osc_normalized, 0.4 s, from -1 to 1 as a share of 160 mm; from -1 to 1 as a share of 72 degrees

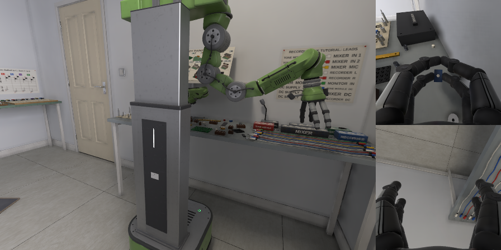R 64 -649 951, -1 -20 -98, 98 21 -5, 126, tips 18 -74 147, 18 74 147, -18 74 147, -18 -74 147. L 622 243 907, 29 83 -47, 94 -33 0, 0, tips 18 9 142, 18 -2 141, -18 -13 146, -18 13 146. Base. Camera -809 -479 1107, 88 42 -24, 44 -90 2

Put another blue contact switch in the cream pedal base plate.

[0.000, 0.000, 0.000, 0.000, 0.000, 0.000, -1.00, 0.000, 0.000, 0.000, 0.000, 0.000, 0.000, 0.000, 0.000, 0.000, 0.000, 0.000, 0.000, 0.000, 0.000, 0.000, 0.000, 0.000, 0.000, 0.89, 0.000, 0.030, 0.014, 0.000, -0.041, 0.021, 0.000, -0.050, 0.025, 0.000, 0.050, 0.025, -0.029, 0.055, 0.000]
